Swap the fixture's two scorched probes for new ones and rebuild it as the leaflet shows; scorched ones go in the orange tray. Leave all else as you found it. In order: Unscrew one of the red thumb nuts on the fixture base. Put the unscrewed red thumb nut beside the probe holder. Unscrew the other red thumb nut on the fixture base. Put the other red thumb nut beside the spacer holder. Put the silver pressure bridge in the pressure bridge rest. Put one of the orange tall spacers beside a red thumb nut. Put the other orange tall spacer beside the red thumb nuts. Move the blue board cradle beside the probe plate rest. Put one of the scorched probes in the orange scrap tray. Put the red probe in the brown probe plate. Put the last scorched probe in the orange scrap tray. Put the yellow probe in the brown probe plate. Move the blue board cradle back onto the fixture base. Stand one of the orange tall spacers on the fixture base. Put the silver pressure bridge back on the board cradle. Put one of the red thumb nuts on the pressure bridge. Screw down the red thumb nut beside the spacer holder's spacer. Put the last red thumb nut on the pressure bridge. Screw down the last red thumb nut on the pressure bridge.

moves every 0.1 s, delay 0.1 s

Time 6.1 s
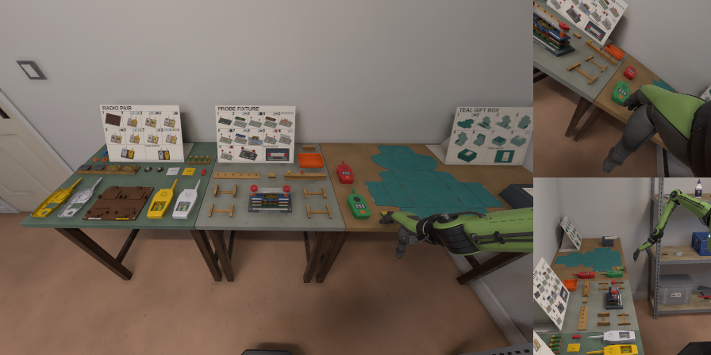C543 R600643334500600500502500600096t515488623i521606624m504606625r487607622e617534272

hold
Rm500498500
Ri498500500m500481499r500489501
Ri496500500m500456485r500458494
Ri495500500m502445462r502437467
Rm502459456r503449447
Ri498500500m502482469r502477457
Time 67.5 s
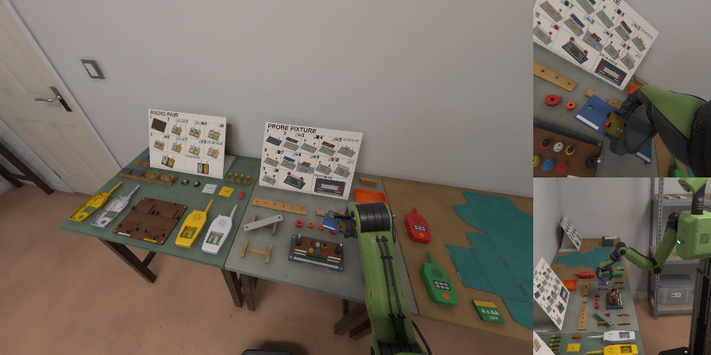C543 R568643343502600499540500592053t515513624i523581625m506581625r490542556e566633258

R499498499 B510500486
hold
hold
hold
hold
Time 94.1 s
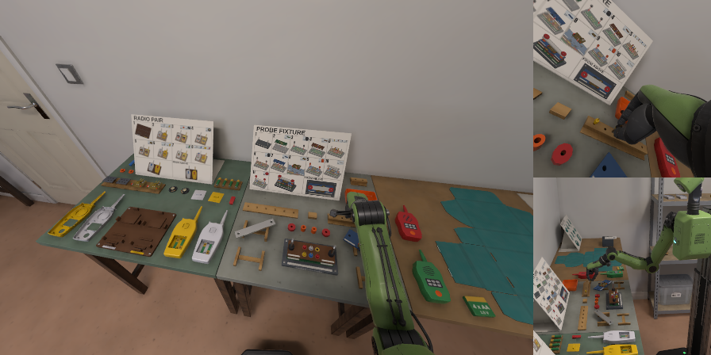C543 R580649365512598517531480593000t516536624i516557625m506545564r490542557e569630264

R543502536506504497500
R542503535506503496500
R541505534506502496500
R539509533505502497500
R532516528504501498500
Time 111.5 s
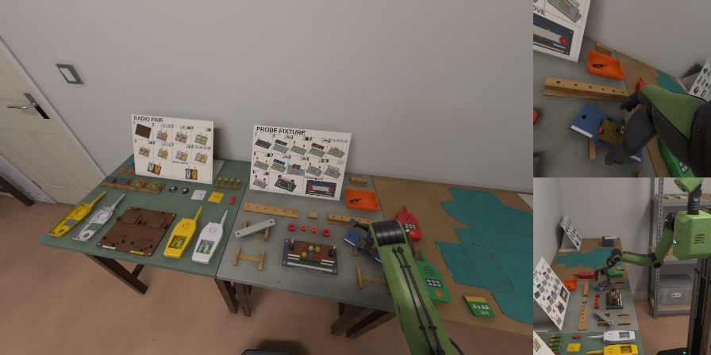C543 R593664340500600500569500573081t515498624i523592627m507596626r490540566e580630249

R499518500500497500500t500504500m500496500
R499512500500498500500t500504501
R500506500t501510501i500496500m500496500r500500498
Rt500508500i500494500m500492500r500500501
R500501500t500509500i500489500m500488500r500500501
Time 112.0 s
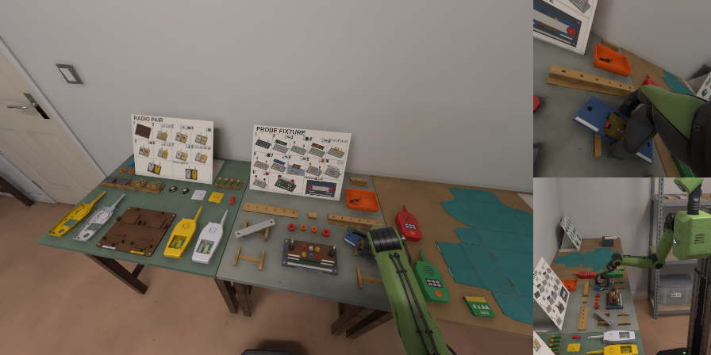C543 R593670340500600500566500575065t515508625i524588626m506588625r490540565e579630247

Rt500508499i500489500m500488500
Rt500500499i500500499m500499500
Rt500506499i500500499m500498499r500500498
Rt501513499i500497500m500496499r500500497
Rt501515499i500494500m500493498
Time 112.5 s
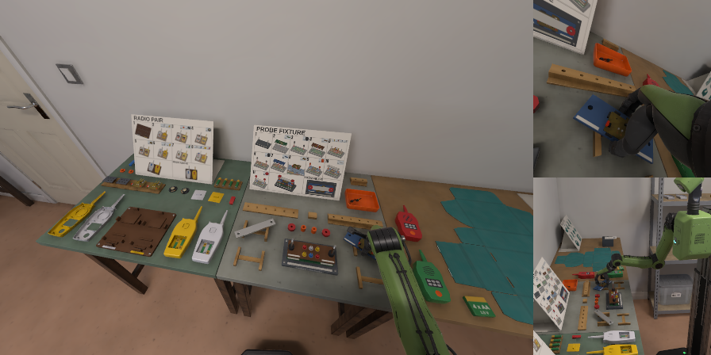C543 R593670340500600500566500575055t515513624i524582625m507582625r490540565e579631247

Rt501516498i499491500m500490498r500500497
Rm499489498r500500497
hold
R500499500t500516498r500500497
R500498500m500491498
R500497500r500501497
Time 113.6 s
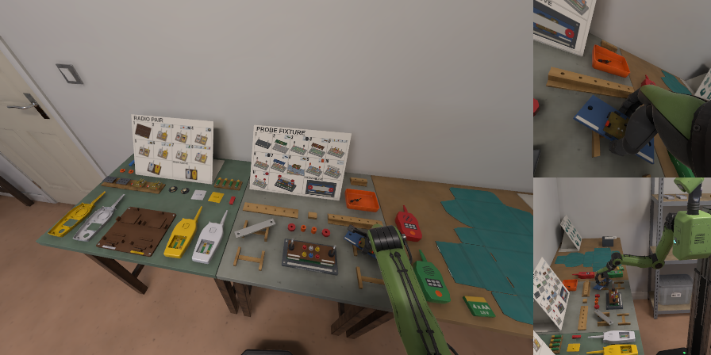C543 R593667340500600500567500574053t515513624i523581625m506581625r490542557e580630248

R498466500500505500500
R495458501500505500500
R486460502500500500500
R476468503499493500500
R469479504499487500500
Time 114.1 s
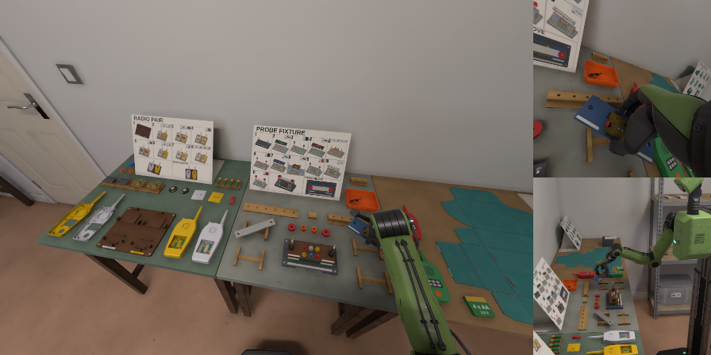C543 R589648340500600501570500571053t515513624i523581625m506581626r490542556e579629255

R465488505500484500500
R464495505500483500500
R466497505500484500500
R473498504500488500500
R482499502500492500500
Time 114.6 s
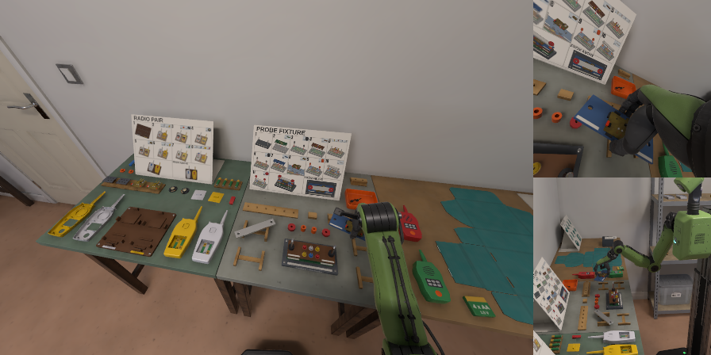C543 R571643342500600500547500588053t515513624i523581625m506581626r490542556e568632258

R491500501
R497500500500499501500
hold
hold
B497500505
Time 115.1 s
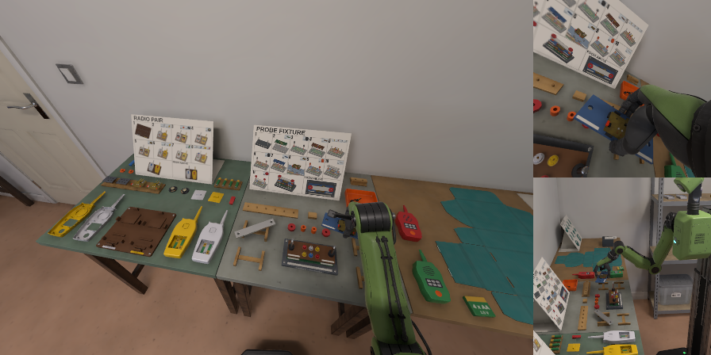C543 R568643343500600500542500591053t515513624i523581625m506581626r490542556e566633258

B487500519
R499499500 B473499537
B463498552
B459498557
R500499499 B461498554
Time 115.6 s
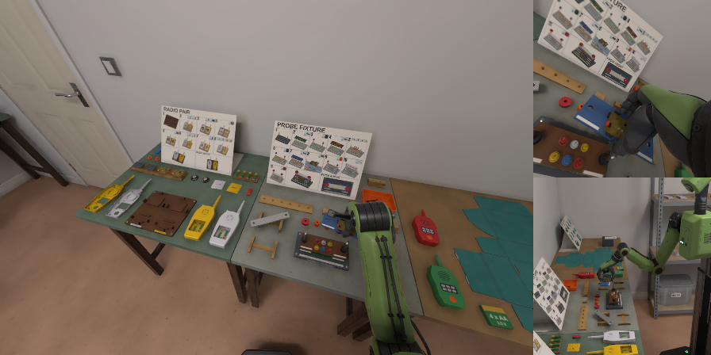C543 R568642343500600500542500591053t515513624i523581625m506581626r490542556e566633259

Rt499517498i500493499m500491498r499501500 B469499544
B482499526
hold
R501501502
hold
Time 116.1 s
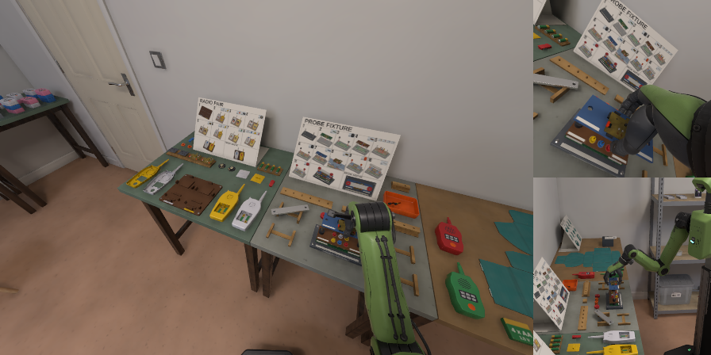C543 R568643343500600500542500591053t513513624i524581625m506581626r489543556e566633258

hold
Rt502517498
hold
hold
R499503501500499500500
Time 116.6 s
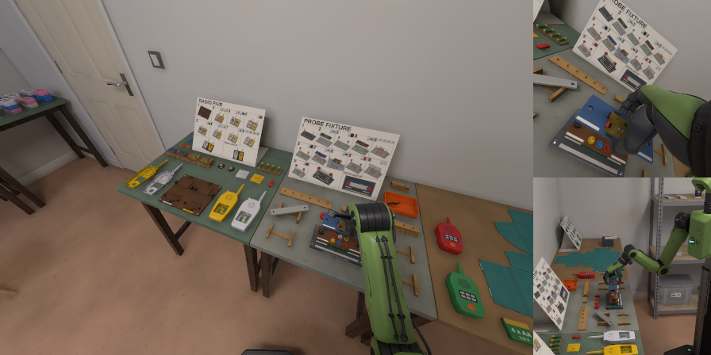C543 R568643343500600500542500591053t514513624i524581625m506581626r489543556e566633258

R498505500501498500500
R497506500
R498506500501499500500
R499504500
hold
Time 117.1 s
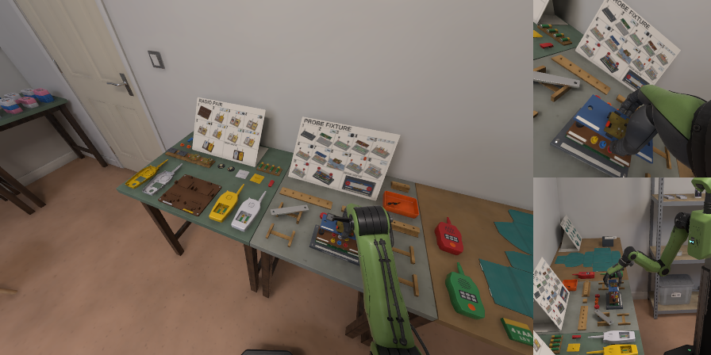C543 R567646343500600501540499591053t514513624i524581625m506581626r489543556e565634256

hold
R499499500
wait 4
R499500499500501501500t503517498
hold
hold
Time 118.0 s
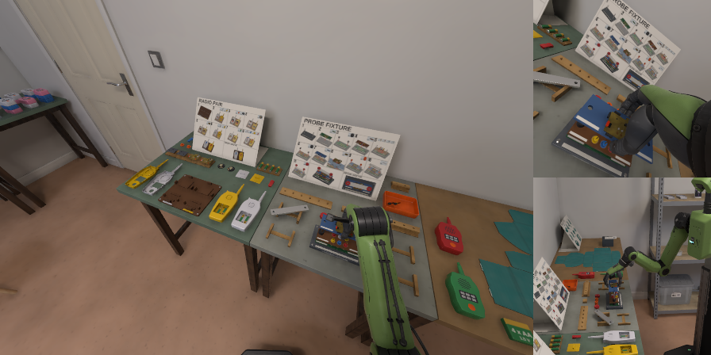C543 R567646343499600501541499591053t516513624i524581625m506581625r489543556e565634256

R500501500
R500503500
R500504500t500517498
R500504500
R500504500
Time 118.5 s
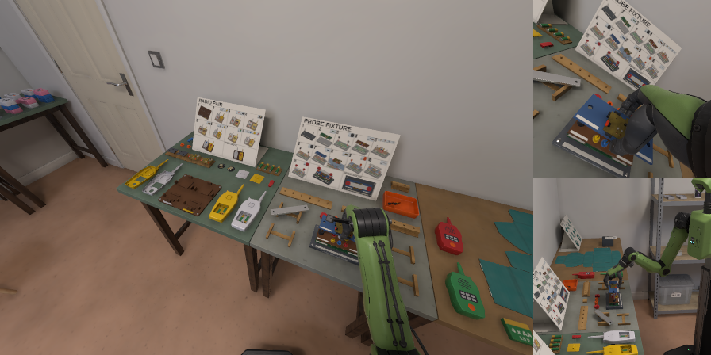C543 R567647343499600502541499591053t516513624i524581625m506581625r489543556e565634255

R500504500
hold
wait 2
R500501499
R500499499499499499500
R500497500499498498500
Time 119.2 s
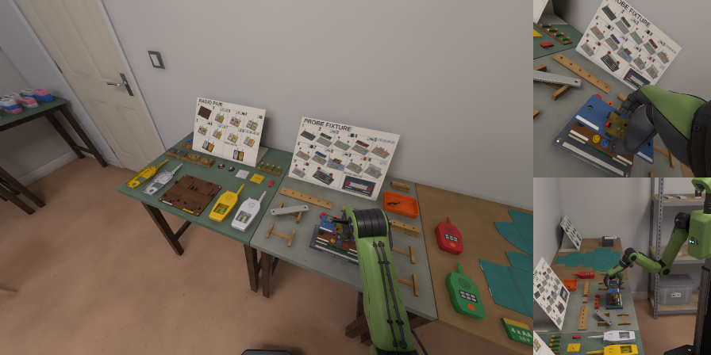C543 R567647343499600501540499591053t515513624i524581625m506581625r489543556e565634255

R500495500499498498500
hold
hold
hold
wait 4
R500501501t499517498
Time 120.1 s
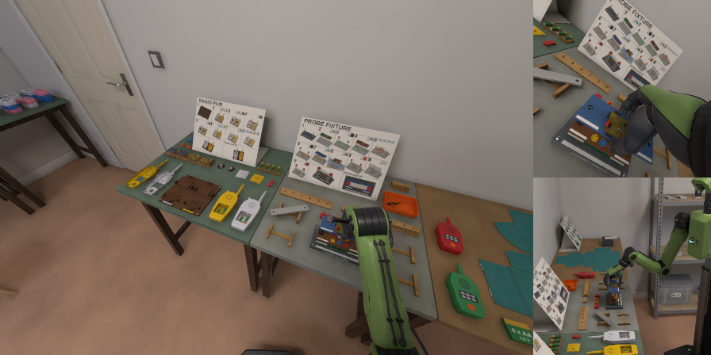C543 R567646343501600500539499592053t515513624i524581625m506581625r489543556e565634256

R500502501
R499503500500501501500
R499504499
hold
hold
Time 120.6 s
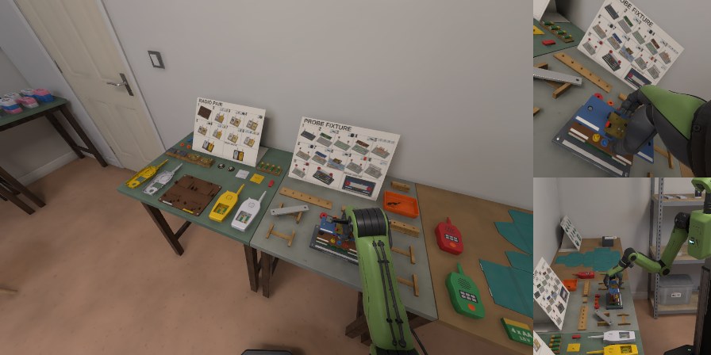C543 R567648343500600500540500592053t514513624i524581625m506581625r489543556e565634255

hold
R500501500t502517498
R500502500
R500503500500501501500
R499504500
R499505500501501501500
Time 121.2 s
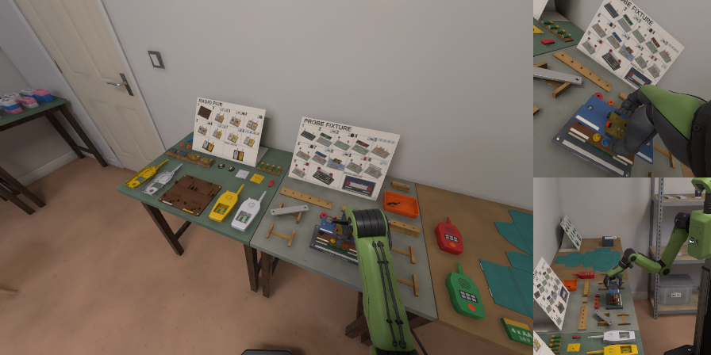C543 R567649343499600500540500591053t515513624i524581625m506581625r489543556e565634255

R500505500
R500504500
R500504500
hold
hold
hold
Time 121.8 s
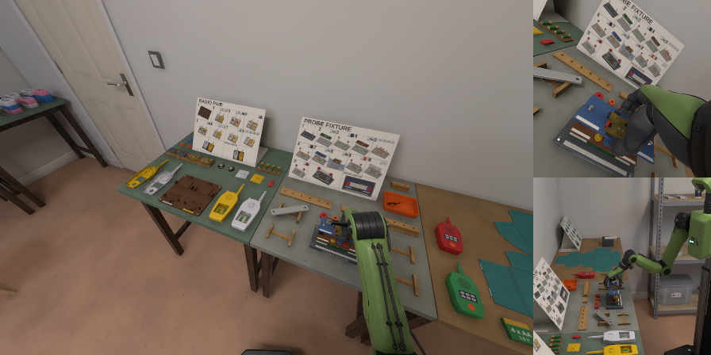C543 R567650343498600502541499591053t515513624i524581625m506581625r489543556e565634254

R501502501
R501501501
R502500501
R502500501500499499500
R501500500
R499499499
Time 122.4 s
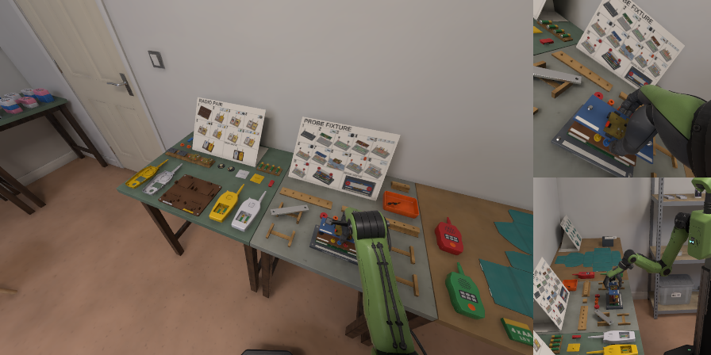C543 R567650343499600501540499592053t515512624i524580625m507580625r489543556e565634254

R498499498500500501500
R497499498
R498499500
R500500502
R500500503
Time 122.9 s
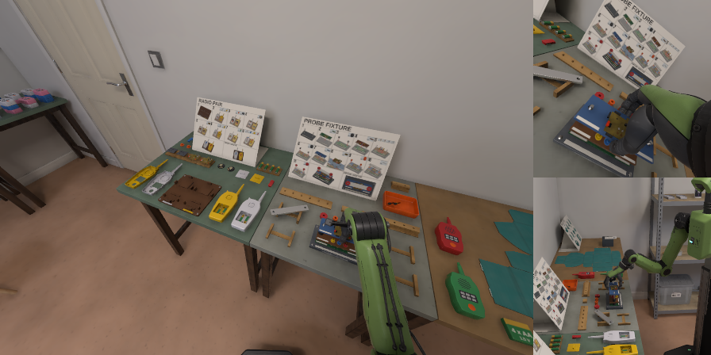C543 R566650343499600501540500592053t515513624i524581625m506581625r489543556e564635254

R500499503
R500499501
R500499499
R500499497
R500500496500500500500
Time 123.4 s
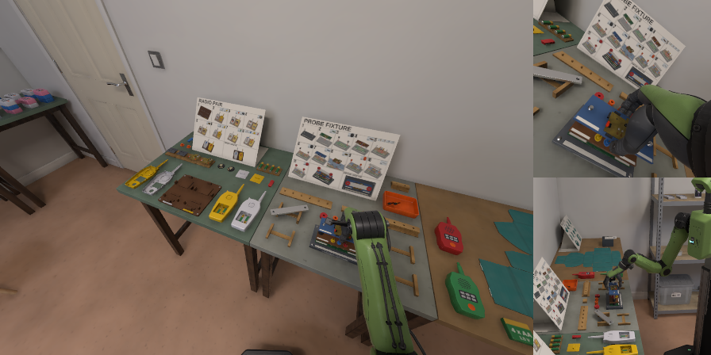C543 R567650343499600501540499592053t515512624i524580625m506581625r489543556e565635254

R500500498
R500500500
R500500501
R500500502
hold
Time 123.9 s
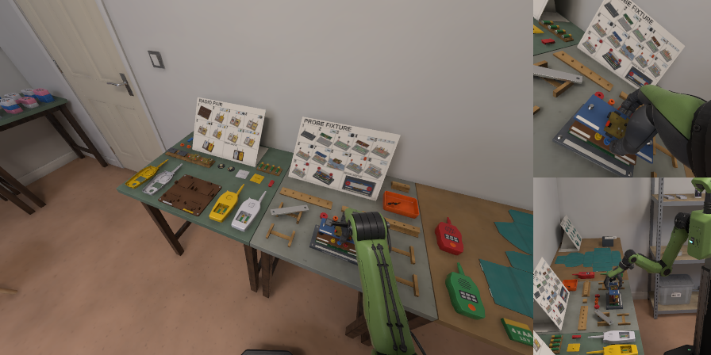C543 R567650343499600501540499592053t515513624i524581625m507581625r489543556e565634254

R500502500
R500503500
R500503500
hold
hold
